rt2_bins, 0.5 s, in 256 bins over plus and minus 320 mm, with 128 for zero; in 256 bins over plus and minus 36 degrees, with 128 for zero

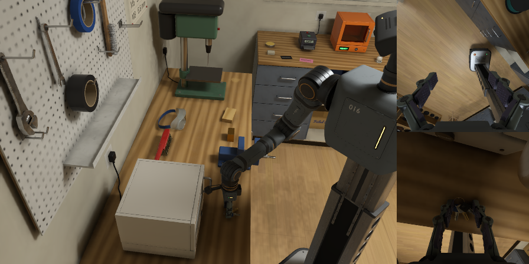R 347 -313 20, -1 0 -100, -56 -83 0, 42. L 402 338 512, 0 0 -100, 0 -100 0, 106. Camera 1007 326 1146, -48 -62 -62, -79 61 1

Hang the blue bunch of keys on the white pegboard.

0 128 130 152 122 117 121 176 128 128 128 128 128 128 0
